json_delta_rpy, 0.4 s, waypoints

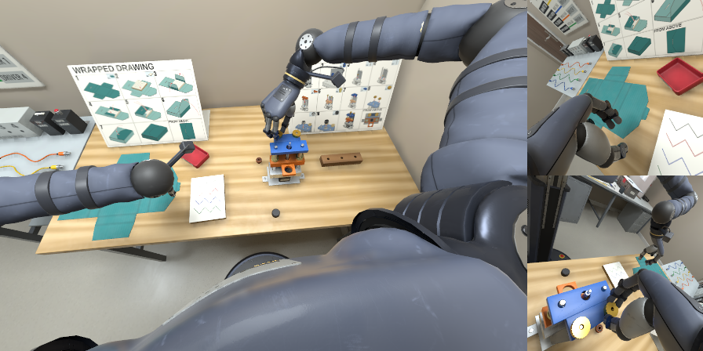R 459 -207 213, -4 3 -100, -38 92 4, 17, tips 16 30 124, 24 61 126, 6 61 125, -10 43 56, -22 42 51. L 440 160 132, 0 -1 -100, -80 -60 0, 30, tips 15 -24 124, 24 -70 125, 6 -69 125, -10 -40 67, -21 -39 60. Base. Head -21 61. Camera 111 -24 642, 46 -18 -87, -36 -93 0

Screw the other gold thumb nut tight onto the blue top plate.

{"right": {"position": {"x": 0.1, "y": -0.6, "z": -0.3}, "rotation": {"roll": 0.2, "pitch": -0.4, "yaw": -42.2}, "grip": 0.02, "thumb": {"thumb_x": 2.9, "thumb_y": 20.7, "thumb_z": -7.0}, "index": {"index_x": -1.8, "index_y": -11.3, "index_z": -3.4}, "middle": {"middle_x": -0.8, "middle_y": -9.9, "middle_z": -3.9}, "ring": {"ring_x": -0.2, "ring_y": -0.6, "ring_z": 0.5}, "little": {"little_x": 0.3, "little_y": 0.0, "little_z": 0.0}}, "left": {"position": {"x": 0.4, "y": 0.0, "z": 0.2}, "thumb": {"thumb_x": 0.7, "thumb_y": 0.5, "thumb_z": 0.0}, "index": {"index_x": 0.0, "index_y": -0.1, "index_z": 0.0}, "middle": {"middle_x": -0.7, "middle_y": -0.1, "middle_z": -0.1}, "ring": {"ring_x": -0.3, "ring_y": -0.1, "ring_z": 0.3}, "little": {"little_x": 0.2, "little_y": 0.0, "little_z": 0.1}}, "head": {"pan": 0.1, "tilt": 0.0}}
